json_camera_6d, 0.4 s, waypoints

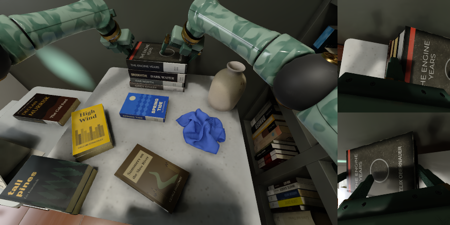R 34 -236 568, -30 12 94, 94 18 28, 110. L -168 -253 609, 24 21 95, 96 8 -26, 0. Base. Head 9 52. Camera 1188, 0 -62 -78
{"right": {"position": [0.034, -0.236, 0.568], "rotation": [0.134, -0.976, 0.172, 0.944, 0.178, 0.279], "gripper": 0.110}, "left": {"position": [-0.168, -0.253, 0.609], "rotation": [0.126, -0.975, 0.181, 0.963, 0.077, -0.258], "gripper": 0.000}, "base": [0.000, 0.000, 0.000], "head": [0.150, 0.900]}

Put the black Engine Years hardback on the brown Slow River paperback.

{"right": {"position": [0.018, -0.233, 0.536], "rotation": [0.128, -0.977, 0.168, 0.924, 0.179, 0.338], "gripper": 0.110}, "left": {"position": [-0.159, -0.251, 0.579], "rotation": [0.132, -0.975, 0.179, 0.954, 0.076, -0.290], "gripper": 0.000}, "base": [0.000, 0.000, 0.000], "head": [0.149, 0.900]}
